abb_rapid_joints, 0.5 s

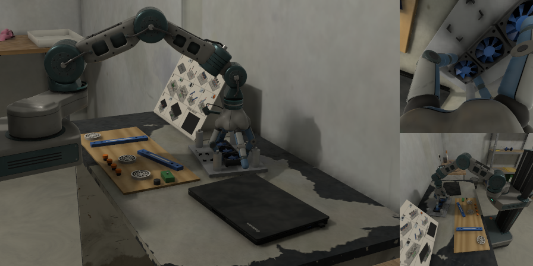R joints -37 63 60 69 0 51 -9, 632 -121 38, 0 0 -100, 95 -31 0, 57, tips 0 -38 158, 124 0 138, 0 38 158, -124 0 138. Torso joints 577. Base. Camera -310 -1392 641, 51 80 -32, 84 -54 1
MoveAbsJ [-36.9,63.4,59.6,69.0,0.4,51.3,-9.1], vmax, fine, tool0;
g_MoveTo 57.2;
Set_thumb [0.0,-38.4,158.2];
Set_index [123.9,0.0,137.9];
Set_middle [0.0,37.7,157.8];
Set_ring [-124.1,0.0,137.9];
Set_torso [576.8];
Set_base [0.0,0.0,0.0];

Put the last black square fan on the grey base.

MoveAbsJ [-38.7,65.9,52.3,72.8,0.4,54.7,-10.2], vmax, fine, tool0;
g_MoveTo 77.7;
Set_thumb [0.0,-48.3,157.8];
Set_index [123.7,0.0,138.2];
Set_middle [0.0,47.2,157.7];
Set_ring [-124.1,0.0,138.0];
